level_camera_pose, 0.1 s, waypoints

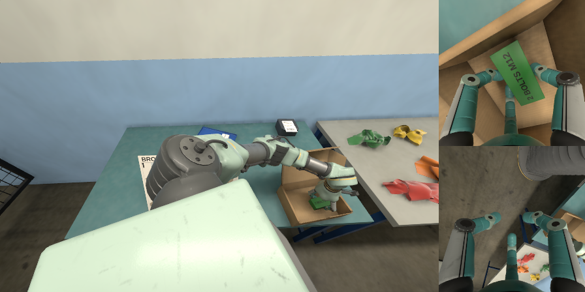R 393 298 -241, 0 100 0, -1 0 100, 44, tips 0 -30 147, 26 15 147, -26 15 147. L 488 707 285, 19 98 4, 24 0 -97, 39, tips 0 43 147, 17 -12 144, -14 -13 144. Base. Head 69 48. Camera 742, 0 74 67, 100 0 0
R598575190500600500499500600044t500500500i500500500m500500500 L622677321519598504524500403039t500500500i500500500m500500500 B500500500 E500500

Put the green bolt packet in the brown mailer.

R598575190500600500499500600046t500499500 L622679321519598504524499403024t500470491i502517496m498520496 E499500
